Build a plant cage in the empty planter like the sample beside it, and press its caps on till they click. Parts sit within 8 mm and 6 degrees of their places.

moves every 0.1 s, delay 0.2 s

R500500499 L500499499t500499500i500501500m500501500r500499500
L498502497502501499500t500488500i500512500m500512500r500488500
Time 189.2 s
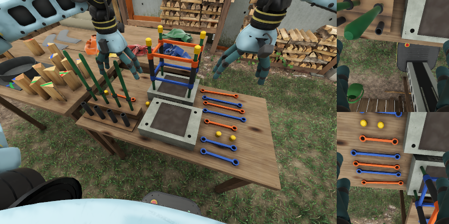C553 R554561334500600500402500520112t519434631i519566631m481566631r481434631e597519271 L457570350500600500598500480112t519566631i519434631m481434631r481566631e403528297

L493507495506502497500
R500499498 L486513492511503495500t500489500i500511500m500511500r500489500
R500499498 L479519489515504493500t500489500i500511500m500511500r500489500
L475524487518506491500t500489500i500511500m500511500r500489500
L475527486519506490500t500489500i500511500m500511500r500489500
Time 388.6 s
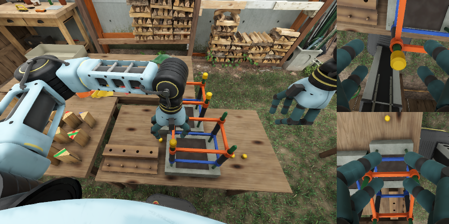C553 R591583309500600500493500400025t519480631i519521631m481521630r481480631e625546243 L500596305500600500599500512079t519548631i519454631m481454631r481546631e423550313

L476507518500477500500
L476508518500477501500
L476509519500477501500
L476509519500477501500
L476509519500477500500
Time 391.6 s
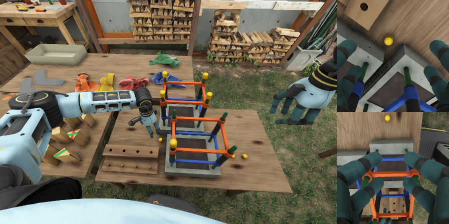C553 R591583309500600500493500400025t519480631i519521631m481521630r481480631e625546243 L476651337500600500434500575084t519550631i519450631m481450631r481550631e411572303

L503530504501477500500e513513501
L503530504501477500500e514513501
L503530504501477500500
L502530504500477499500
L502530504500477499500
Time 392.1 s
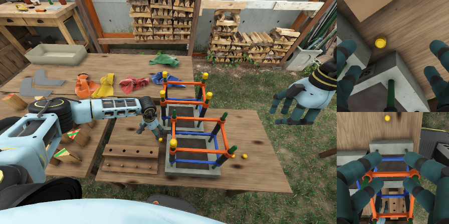C553 R591582309500600500493500400025t519480631i519521631m481521630r481480631e625546243 L478665339499600500412500548084t519550631i519450631m481450631r481550631e417579304

L502530504500477500500
L502528504501478500500
L502526503501480500500
L502521502501484500500
L501514501501489500500
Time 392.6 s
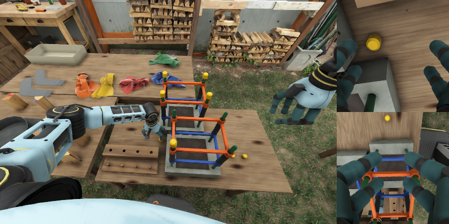C553 R591582309500600500493500400025t519480631i519521631m481521630r481480631e625546243 L479677341500600499402500518084t519550631i519450631m481450631r481550631e424586302

L500507500501494500500
hold
hold
hold
L499508499
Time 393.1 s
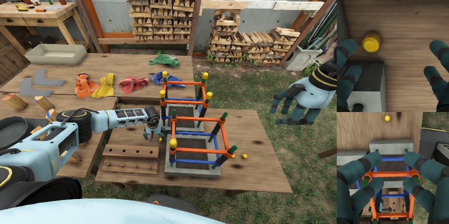C553 R591582309500600500493500400025t519480631i519521631m481521630r481480631e625546243 L479682341500600500400500505084t519550631i519450631m481450631r481550631e426588302

L500516499
L500523499
L500525499
L499523499
L498519499
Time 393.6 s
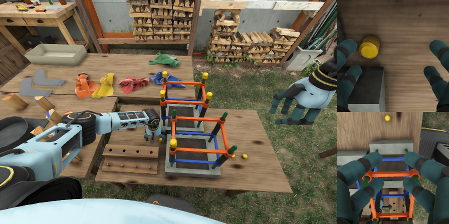C553 R591582309500600500493500400025t519480631i519521631m481521630r481480631e625546243 L479689341500600500400500505084t519550631i519450631m481450631r481550631e430591301

L494511499
L489505500
L485501500
L484499500
L483499500
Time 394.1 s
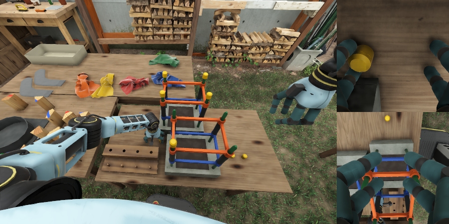C553 R591582309500600500493500400025t519480631i519521631m481521630r481480631e625546243 L477694342500600500400500505084t519550631i519450631m481450631r481550631e431593299

L484499500
L485500500
L488499500t500494500i500506500m500506500r500494500
L499499499t500488500i500512500m500512500r500488500
L511499497t500488500i500512500r500488500
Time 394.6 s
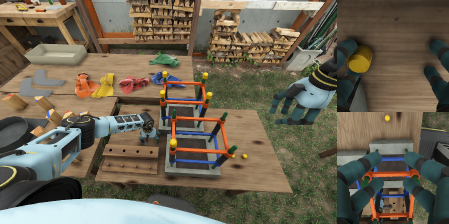C553 R591582309500600500493500400025t519480631i519521631m481521630r481480631e625546243 L470694342500600500400500505082t519549631i519451631m481451631r481549631e427592299

L519499493t500488500i500512500m500512500r500488500
L521499489t500488500i500512500m500512500r500488500
L518499486t500489500i500511500m500512500r500489500
L514500486t500497499i500506499m500506499r500494499
L508500490t500497500i500504500m500504500r500496500
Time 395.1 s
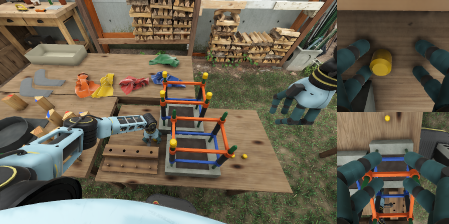C553 R591582309500600500493500400025t519480631i519521631m481521630r481480631e625546243 L477694339500600500400500505044t519530631i519469631m481469631r481531631e429593299

Lt500497499i500504499m500505499r500496499
Lt500492499i500509498m500510498r500490498
Lt500498500i500503500m500503500r500497500
L499499499t500502501i500499501m500498501r500502501
Lr500504501
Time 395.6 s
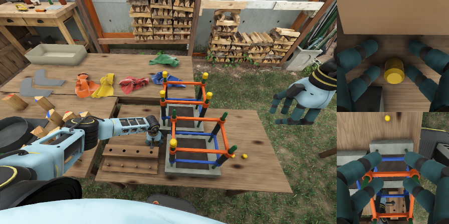C553 R591582309500600500493500400025t519480631i519521631m481521630r481480631e625546243 L479694337500600500400500505030t519523630i519477630m481478630r481522630e430594298

Lt500495501i500504501m500504501r500496501
L499499500t500489500i500510500m500505500r500490500
Lt500494500i500505500m500506500r500493500
L499499500t500494500i500505500m500506500r500495500
Lt500498499i500501499m500502499r500498499
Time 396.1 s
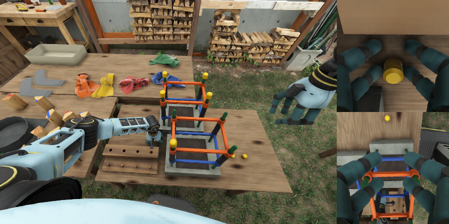C553 R591582309500600500493500400025t519480631i519521631m481521630r481480631e625546243 L479694337500600500400500505020t519518631i519481631m481479631r481519631e430593299

Lt500495498i500506498m500507498r500493498
Lt500493497i500511496m500512495r500488495
Lt500492497i500513495m500515494r500485494
L499498500
L499488499i500505498
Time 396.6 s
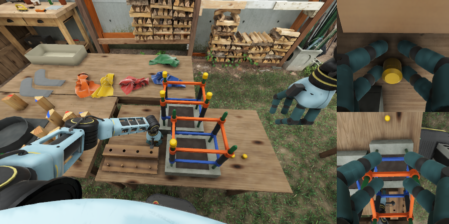C553 R591582309500600500493500400025t519480631i519521631m481521630r481480631e625546243 L479694337500600500400500505003t519510629i519491628m481481631r481518631e430593299

L499476499500501500500t500499500m500514495
L500461498500506500500e481480509
L500452498499512500500
L501446497499517500500
L502445496499521500500
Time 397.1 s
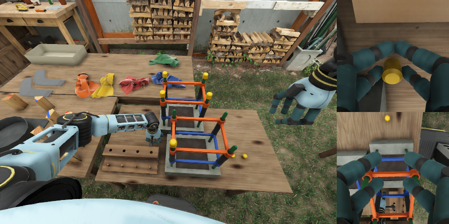C553 R591583309500600500493500400025t519480631i519521631m481521630r481480631e625546243 L479682337500600501401500511000t519508628i519494626m481481631r481518631e423588301

L502445496500523500500
L503445495499524500500
L503446496499524500500
L502446496499524500500
L502446496500524500500
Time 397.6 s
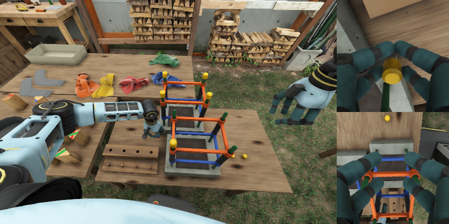C553 R591583309500600500493500400025t519480631i519521631m481521630r481480631e625546243 L480658335500600500410500543000t519508628i519494626m481481631r481518631e415577303

L502445495500524500500
L503445495499524500500e495475506
L503445496499524501500
L503446496499524501500
L504446496500524500500
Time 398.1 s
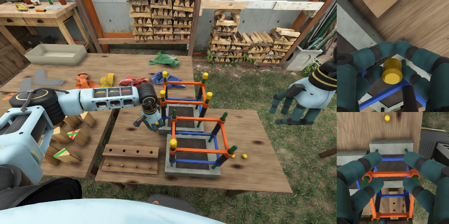C553 R591582309500600500493500400025t519480631i519521631m481521630r481480631e625546243 L482632334500600500433500575000t519508628i519494626m481481631r481518631e411567305

L506449496500524500500
L509451497499524500500
L513455497499524500500
L517458498499523500500
L520461498500523500500
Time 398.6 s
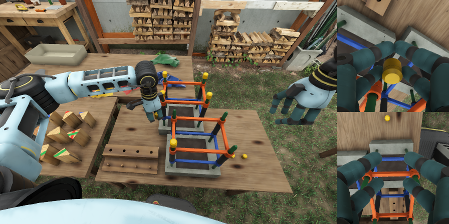C553 R591582309500600500493500400025t519480631i519521631m481521630r481480631e625546243 L485612333500600500461500592000t519508628i519494626m481481631r481518631e412558308

L522464499500523500500
L527471502500522500500
L530480505500521500500
L529490506500516500500
L524497506500511500500
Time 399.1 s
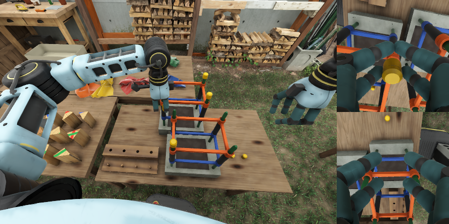C553 R591582309500600500493500400025t519480631i519521631m481521630r481480631e625546243 L495598333500600500494500600000t519508628i519494626m481481631r481518631e423553312

L514500504501506499500
hold
hold
L498500498500500500500
hold
